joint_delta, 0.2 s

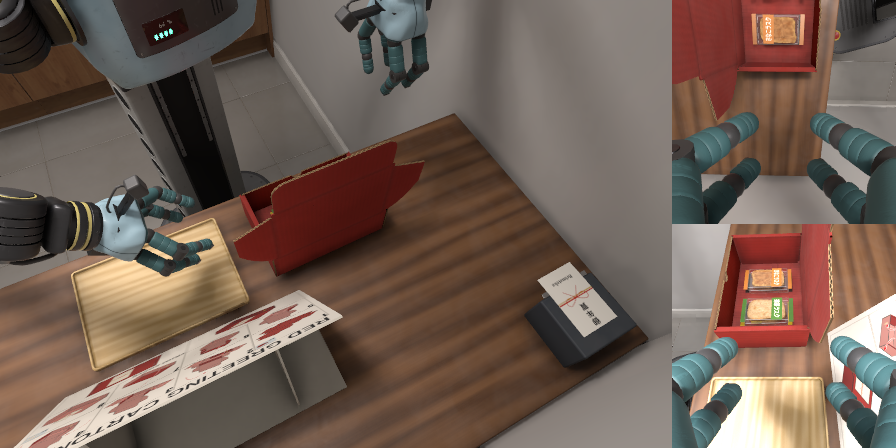R joints 79 96 -88 132 123 -50 35, 372 -204 206, 18 71 -68, 96 -26 -2, 61, tips 18 -39 132, 19 39 131, -19 39 131, -19 -39 131. L joints 119 47 -98 110 113 -96 48, 416 158 320, 0 0 -100, -96 26 0, 34, tips 19 25 131, 19 -25 131, -19 -25 132, -19 25 131. Torso joints 691. Base. Camera 737 -270 774, -35 36 -87, 68 73 3

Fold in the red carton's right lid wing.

R496501500501499503498501i500500500m500501500r500499500 L499501499503499502501500t500500500i500500500m500500500r500500500 T490 B500500500
